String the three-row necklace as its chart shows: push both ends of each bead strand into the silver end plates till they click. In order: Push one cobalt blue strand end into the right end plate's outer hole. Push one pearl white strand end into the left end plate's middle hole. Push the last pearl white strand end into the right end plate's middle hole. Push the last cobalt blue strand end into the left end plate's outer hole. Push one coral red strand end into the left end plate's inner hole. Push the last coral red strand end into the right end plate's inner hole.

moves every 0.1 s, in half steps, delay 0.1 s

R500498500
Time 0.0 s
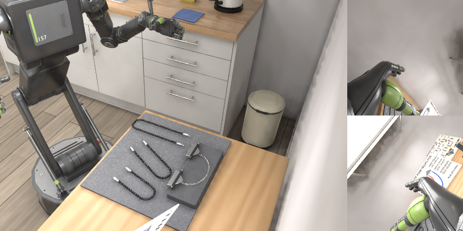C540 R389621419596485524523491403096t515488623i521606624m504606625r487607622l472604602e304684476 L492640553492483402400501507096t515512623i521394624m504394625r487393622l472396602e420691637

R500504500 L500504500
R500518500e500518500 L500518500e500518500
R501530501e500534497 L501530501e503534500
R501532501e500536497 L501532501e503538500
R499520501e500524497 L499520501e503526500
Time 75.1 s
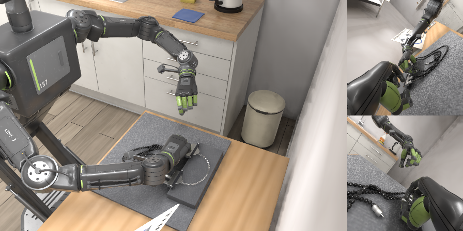C540 R507699442526584548537445575000t518537606i519556607m507545563r490543556l478542551e414666389 L509686474506586449516549586009t518470606i518436608m506457574r490459566l478461559e471651581

hold
hold
hold
R509500496499494503500
R518500491500488504500
R516498492
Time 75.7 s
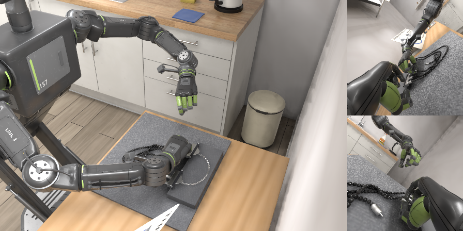C540 R508699442525584549536445575000t518537606i519556607m507545563r490543556l478542551e416665391 L509686474506586449516549586009t518470606i518436608m506457574r490459566l478461559e471651581

R508498494
R506496495
R505496496500500500500
R503496496
hold
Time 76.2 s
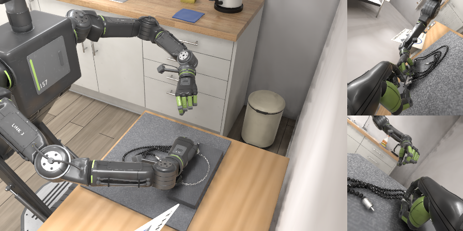C540 R511699440522584550534445577000t518537606i519556607m507545563r490543556l478542551e422663396 L509686474506586449516549586009t518470606i518436608m506457574r490459566l478461559e471651581

hold
hold
R500498496500500500500t500514493i503484488
R502498495i503484487
R503498492t501516492i504482486
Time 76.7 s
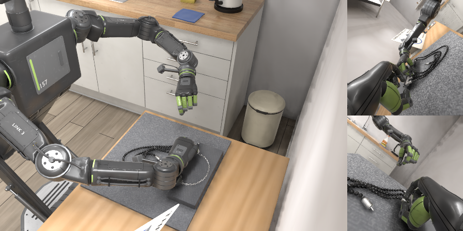C540 R511700440521584550534445577000t518537606i519556607m507545563r490543556l478542551e422663396 L509686474506586449516549586009t518470606i518436608m506457574r490459566l478461559e471651581

R505498491
R506496488
R507496488
R507498488
R507498486
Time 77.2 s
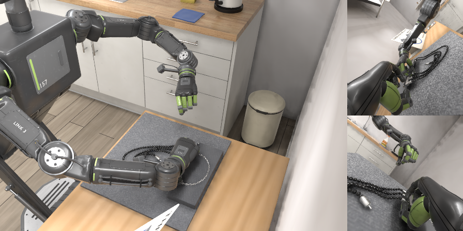C540 R512699440521584550534445577000t518537606i519556608m507545563r490543556l478542551e424662398 L509686474506586449516549586009t518470606i518436608m506457574r490459566l478461559e471651580

R507498486
R507498486
hold
hold
hold
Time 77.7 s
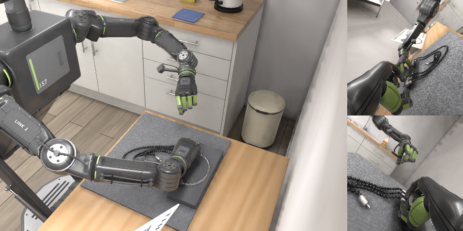C540 R513699439521584551533445577000t520537606i519556608m507545563r490543556l478542551e425661400 L509686474507586449516549586009t518470606i518436608m506457574r490459566l478461559e471651580

R501498493
R496498500t498511495i503486490
R496500500t499504498i501495497 L493500490504504498500
R496498500t500499500i500501500 L487502482507508497500
R493492494t500497501i499503500 L483504475510512498500
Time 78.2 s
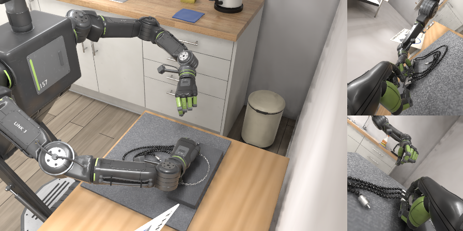C540 R513699439522584550534445577000t519537606i519556608m507545563r490543556l478542551e424662398 L508687472506587451518547586009t518470606i518436608m506457574r490459566l478461559e472651580

R491482491t501499500i500501500 L481508469512516497500
R487472486t501498500i500502500 L475512457517520494500
R480468481t499494500i499506500m500499504r500498502l500499501 L471512448520524491500
R460468462496508497500t498495500m500499506r500498506l501498505e450496437 L466512443520528491500
R439470442494518496500t498496500m500500506r500500505l500499504e416500412 L465514441523528491500
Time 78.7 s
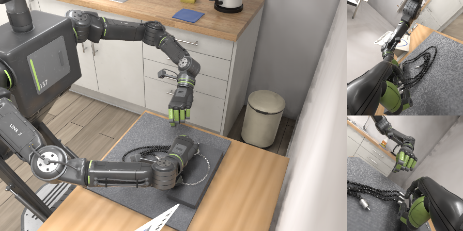C540 R510694436522584549535446577006t519532606i518562608m507544565r490541557l478541552e421661393 L502691462503593463537534587009t518470606i518436608m506457574r490459566l478461559e478651568

R423476432494522496500m500500506r500500503l500499502e397500409 L465514439523528491500
R419480428495524494500m500499505r500500502l501498503e389496420 L465516441523528491500
R419482428492524493500m500499504r500500502 L467516445521526492500
R422480429492524493500r500500502 L469514448520526491500e513482412
R425482431493524494500r500500502l500500501 L472512456518522491500
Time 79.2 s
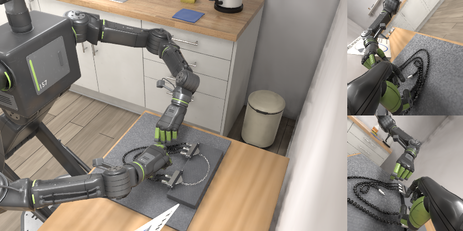C540 R490688415537586536548449571009t518530606i517565608m507543573r490541563l479538558e392660370 L494696447502598482561513578009t518470606i518436608m506457574r490459566l478461559e485649546

R431484435493524494500r500500502l500501501 L478508464513518494500
R449488453496518495500r500500502 L484508475510514498500
R468490471496510497500l500501501 L488504484507510497500
R486496489r500499501 L494500492504504498500
R496498500
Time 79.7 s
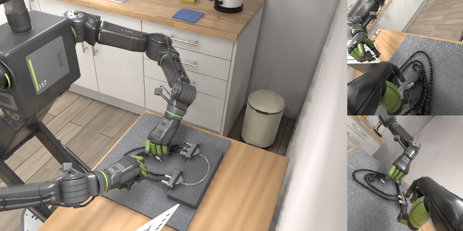C540 R477685401546585525558450565009t518529606i517565608m507543574r490541566l478539559e369654362 L489698439505600493572501570009t518470606i518436608m506457574r490459566l478461559e486646529

R499498503500500500500 L499498503500500500500
hold
hold
hold
R500498504 L500498504
hold
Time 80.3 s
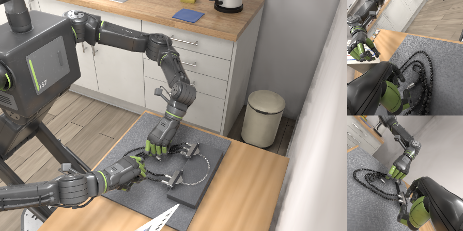C540 R477685401546585525558450565009t518529606i517565608m507543574r490540566l478539559e368654362 L489698439505600493572501570009t518470606i518436608m506457574r490459566l478461559e486646528

hold
hold
L494510501
L490522498
L489528496501500497500
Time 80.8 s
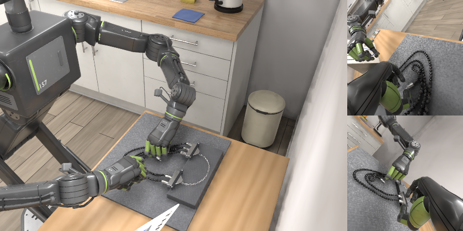C540 R477685401546585525558450565009t518529606i517565608m507543574r490540566l478539559e368654362 L488700439505600493572501570009t518470606i518436608m506457574r490459566l478461559e486647529

L492528497
L493522499
L496516502
R498496505 L499508503
hold
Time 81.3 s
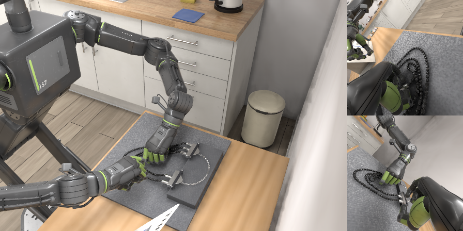C540 R477685401546585525558450565009t518529606i517565608m507543574r490540566l478539559e368654362 L487706438506600493572500570009t518471606i518436608m506457574r490459566l478461559e485650527

hold
Lt500495500i501505500
hold
Li500505500
Lt500497500i500505501
R499498503 Li500504501
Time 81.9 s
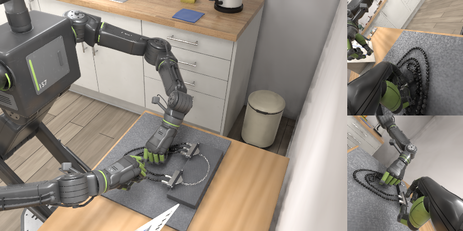C540 R477685401546585525558450565009t518529606i517565608m507543574r490540566l478539559e369654362 L487706438506600493572500570003t518466607i519440607m506457574r490459566l478461559e485650527

Lt500501500i500505501
Lt500499498i500502498
Lt501493495i502507495m500500498r500500498l501500498
Lt502487492i503511492m500500497r500500497
Lt502487493i502512493m500500497r500500497l501500497
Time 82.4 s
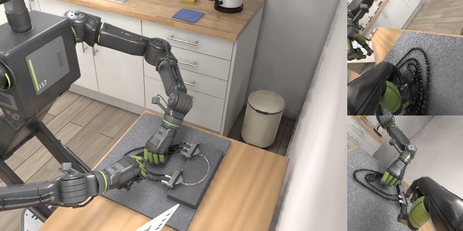C540 R477685401546585525558450565009t518529606i517565608m507543574r490540566l478539559e369654362 L487707437506600493572500570000t517465605i519444607m506457573r490459565l479461559e485650527

Lt502486494i503513493m500500497r500500497
Lm500500497r500500497l501500498
Lm500500497r500500497l500500498
Li503514492m500500497r500500497l500500498
hold
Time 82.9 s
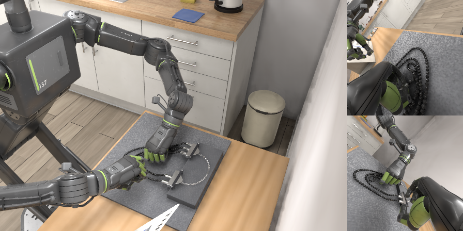C540 R477685401546585525558450565009t518529606i517565608m507543574r490540566l478539559e369654362 L487706438506600493572500570000t518464605i519445607m507457568r490460560l479461555e485650527

Lm500500497r500499497l500499498
hold
hold
L499490503m500499498r500499499l500499499
L497476504
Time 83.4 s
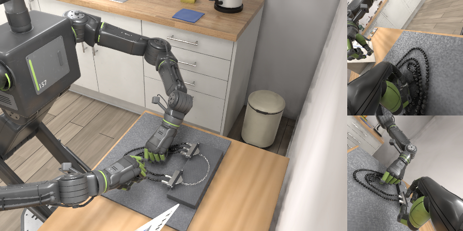C540 R477685401546585525558450565009t518529606i517565608m507543574r490540566l478539559e369654362 L487706438506600493572500570000t518464605i519445607m507457564r490459557l478460552e485650527

L493452503495498504500e507478510
L486432502492494506500m500499500r499499499l500499499e508474521
L479416503489490510500e508474525
L475408503485488511500e507474532
L475406503485486514500
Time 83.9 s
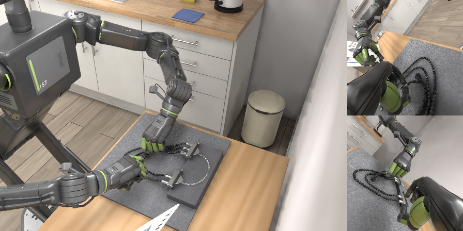C540 R477685401546585525558450565009t518529606i517565608m507543574r490540566l478539559e368654362 L484693438502599489569507572000t518464606i519445608m507455563r490458556l478458551e487645532

L477412502486486513500
L481432498485488511500
L488456493485488511500
L496490486485488511500
L504522480484488512500
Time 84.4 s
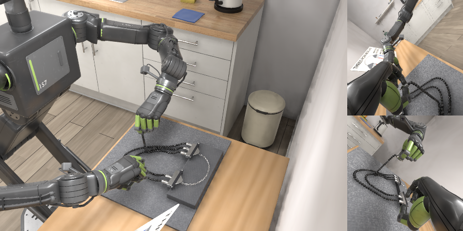C540 R477685401546585525558450565009t518529606i517565608m507543574r490540566l478539559e368654362 L479673436494597475557524578000t518464606i519445608m507455563r489457556l478458551e487641539

L514554473484488512500e490548498
L521574470485488511500
L529580468484488512500
L538576469484490517500
L545566470484494518500
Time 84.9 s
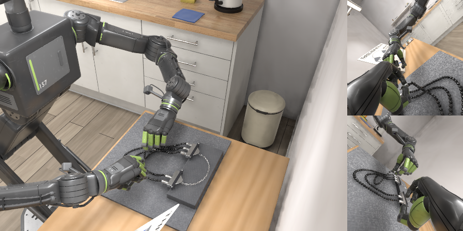C540 R477685401546585525558450565009t518529606i517565608m507543574r490540566l478539559e369654362 L483687427486591460544542579000t518464606i519445608m507455563r489457556l478458551e484655537

L545552474486498518500
L535534481492498511500
L525518488
L514504496
hold
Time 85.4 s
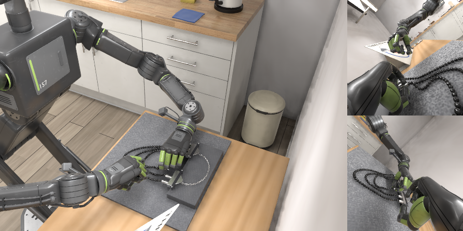C540 R477685401546585525558450565009t518529606i517565608m507543574r490540566l478539559e368654362 L494700420476584451536554576000t518464606i519445608m507455563r489457556l478458551e479666525

Lt501487493i503514490r500499500
hold
hold
hold
L506498499499498503500
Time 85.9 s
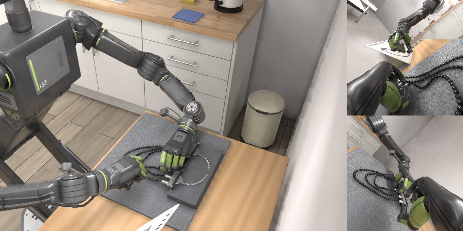C540 R477685401546585525558450565009t518529606i517565608m507543574r490540566l478539559e368654362 L494700420477584451536554576000t518464606i519445608m507455563r490457556l478458551e479666524

L513500494500494504500
L513500494
L510496498
L508496498
L506496499
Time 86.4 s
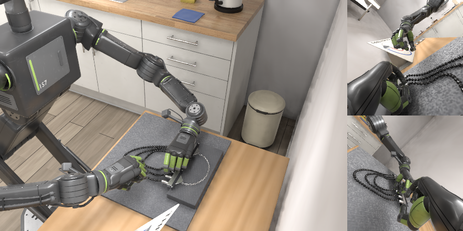C540 R477685401546585525558450565009t518529606i517565608m507543574r490540566l478539559e368654362 L497700418477584451533555577000t518464606i519445608m507455563r490457556l478458551e478665522

L504496500
hold
hold
hold
Lt502485492i503515488
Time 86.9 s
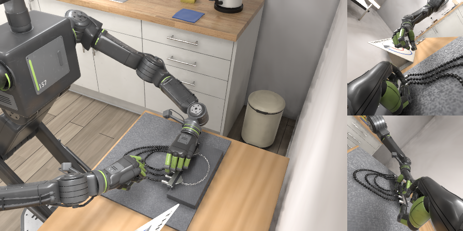C540 R477685401546585525558450565009t518529606i517565608m507543574r490540566l478539559e368654362 L498700418476584451533555577000t518464606i519445608m507455563r490457556l478458551e478665520

L505498502t502484492i504516488
L507498501i504516487
L510498502
L512498503
L513498505
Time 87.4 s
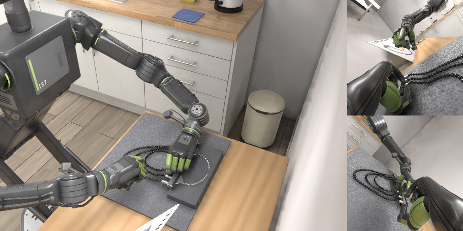C540 R476685401546585525558450565009t518529606i517565608m507543574r490540566l478539559e369654362 L498700417476584451533555577000t519464606i519445608m507455563r490457556l478458551e478665519

L515498504
L515498504
L513496505
L514496507
hold
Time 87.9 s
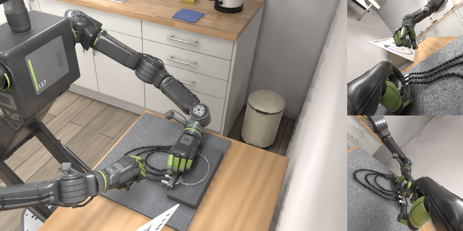C540 R476685401546585525558450565009t518529606i517565608m507543574r490540566l478539559e369654362 L499700417476584451533555577000t519464606i519445608m507455563r490457556l478458551e478664517

hold
R501496502498506501500t499499500i500501500 L504498505
R499492503498514501500t499497500i500502500 L496498506t500489494i503514490
R497490504499516503500 L495498504t500496498i501505497
R496488502498516501500t500497500i500503500e489474492 L496496506t500501500i500499500
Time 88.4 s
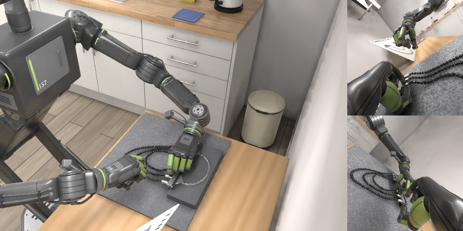C540 R477684401546586522562451561012t517528606i517566608m507543574r490540566l478539559e368653361 L499700417477584451533555577000t519464606i519445608m507455563r490457556l478458551e478665518

R496488502498516501500 L498490510t500503500i499497500e508490507
R496490502498516501500t500498500i500503500 L500482513t501501500i500499500e510488511
R496490502498516501500 L502472519t501503500i500498499
R497490504498516501500t499497500i499502500 L501468526500498500500t499506500i499493499m500501505r500502504l501502503
R497488504498518501500 L503464547503486496500t499507502i499491500m500500506r500501503l501503505
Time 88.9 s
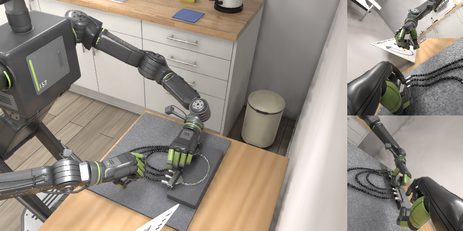C540 R476682400548587513571452552017t517525606i517570608m507543574r490540566l478539559e365646359 L500696420477584451533554577003t520467606i518442608m507455563r490457556l478458551e480663522

R497486504498518501500t499497500i499503500 L504462569504472494500t498504500i499494500m500500506r500502506l500501503
R498486505496518502500t500498500 L507464585505460491500t498505500i499495500m500500505r500501504l501502503e510472633
R497488504496520502500t500497500i500503499 L506466588505456491500t498505500i499495500m500501505r500500504l501502503e505450631
R496490502498518501500 L505468580505458491500t499505500i499495500r500500502l501501503
R498490501498516501500i500501500 L504472569506462493500r500500502
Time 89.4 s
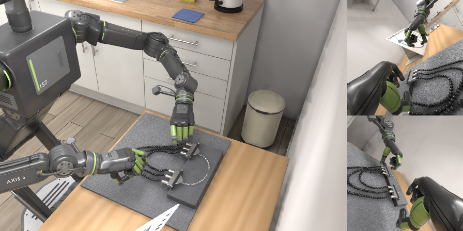C540 R476679400548587503580454540023t516520606i517573607m507543574r490540566l478539559e364645359 L503688440499587451510549587017t517476607i517430608m507456573r490459563l479462557e482656552

R500492500498514501500t500498500i500502500 L503476563504466494500t500504500i500496500r500500502
R500494500500510500500 L501480557504470494500r500500502l500500501
R498492501500508500500 L501480553505472496500i500498500
R498492501498510501500t500499500i500501500 L502480556505470496500t499503500i499497500r500501501l500499501e471524547
R498492501498512501500 L506478568506462493500e465530552
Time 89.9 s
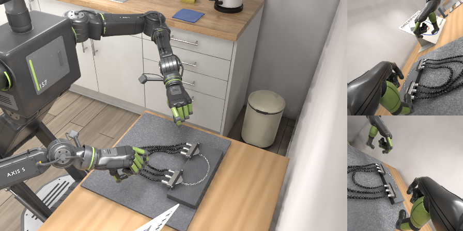C540 R476678400548588497584455531026t517518606i517576607m507543574r490540566l478539559e364647359 L504682457519589458486545588024t517480607i517426608m507456574r490459566l478462559e479642571

R498490501498514501500t499498500i499502500 L511474574505458491500t500503500i500497500e466516549
R498490501498516501500 L509476560503466492500i500498500
R498492501497514499500 L505484538502476495500
R498494501497508499500t500499500 L501492517
L500496504502498499500
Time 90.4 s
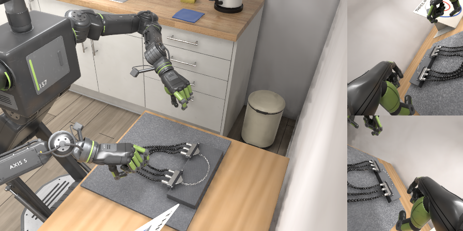C540 R475676400547588490587456521029t516517607i516578607m507543574r490540566l478539559e366650360 L507677472535588469463544582029t516483607i516422608m507456574r490460566l478461559e471646583

hold
R498498501500500500500
hold
hold
hold
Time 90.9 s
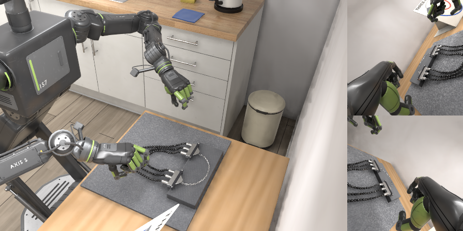C540 R476676400546588489588456521029t516516607i516578607m507543574r490540566l478539559e366650360 L507677472535588469463543582029t516483607i516422608m507456574r490460566l478461559e471646583

hold
hold
hold
hold
hold
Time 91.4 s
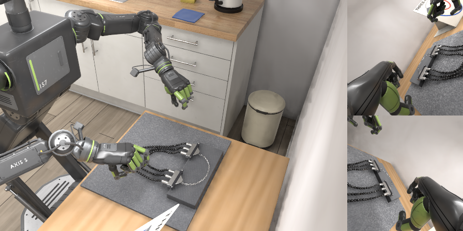C540 R476676400546588489588456521029t516516607i516578607m507543574r490540566l478539559e366650360 L507677472535589469463543582029t516483607i516422608m507456574r490460566l478461559e471646583

done
